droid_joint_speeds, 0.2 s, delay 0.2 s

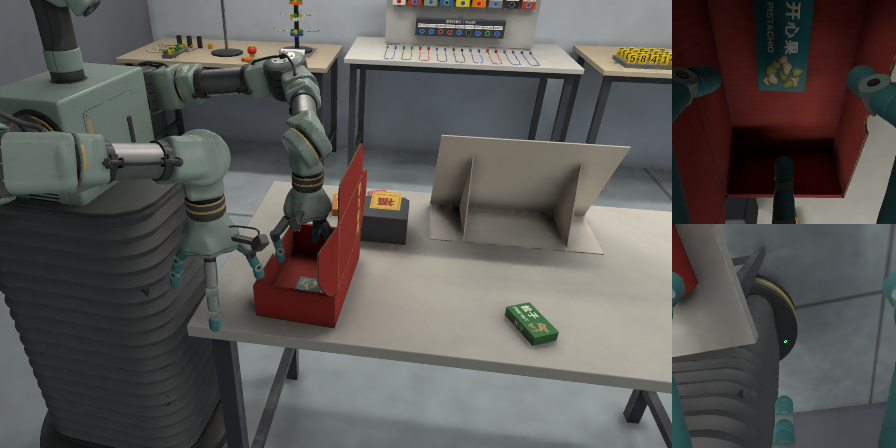R joints 123 48 -124 119 -100 87 -16, 425 -252 937, 0 0 -100, -60 -80 0, 142, tips 0 -82 146, 71 41 147, -71 41 147. L joints 100 6 -106 81 -105 93 -105, 520 -25 887, 0 0 -100, -86 -51 0, 100, tips 0 58 147, 50 -29 146, -50 -29 147. Torso joints 296. Base. Camera 771 -877 1469, -19 84 -50, 97 23 1

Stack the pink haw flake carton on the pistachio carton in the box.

[0.00, 0.01, 0.00, 0.00, 0.00, 0.00, -0.01, 0.00, 0.000, 0.000, 0.000, 0.000, 0.000, 0.000, 0.000, 0.000, 0.000, 0.05, 0.61, -0.02, 0.64, -0.12, -0.01, 0.27, 0.30, 0.000, 0.000, 0.000, 0.000, 0.000, 0.000, 0.000, 0.000, 0.000, 0.000, 0.000, 0.000, 0.00]
